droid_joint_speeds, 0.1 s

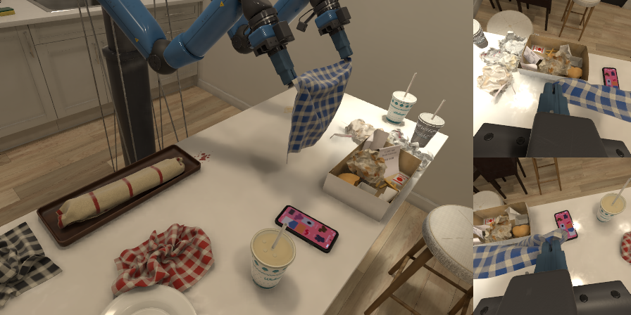R joints -19 39 101 -14 -98 13, 697 -54 1269, 69 -1 -73, -1 -100 0, 3. L joints 2 36 107 1 -99 -1, 701 228 1269, 69 -1 -72, 0 -100 0, 2. Torso joints 809. Base. Camera 1043 -650 1560, -49 61 -63, 73 67 9

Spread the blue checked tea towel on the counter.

[-0.03, -0.29, 0.16, 0.00, 0.06, 0.06, 0.96, -0.01, -0.31, 0.18, -0.02, 0.07, -0.01, 0.96, 0.002, 0.000, 0.000, 0.00]
